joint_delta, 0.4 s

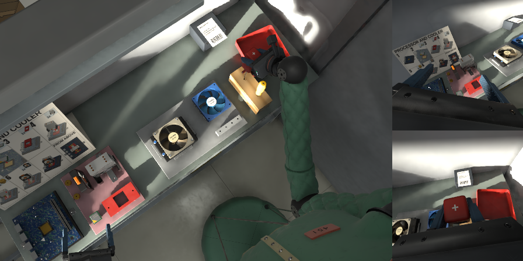R joints 2 -7 10 128 10 -84 160, 681 -258 1074, 72 14 -68, 18 -98 0, 42. L joints -34 14 39 143 58 -59 128, 429 476 1118, 86 -16 -48, -39 -82 -42, 110. Torso joints 920. Base. Camera 330 166 2135, 19 -12 -97, -50 -87 0

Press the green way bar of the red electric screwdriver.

R503516457511571454449490 L504506489496510497497500 B500500500
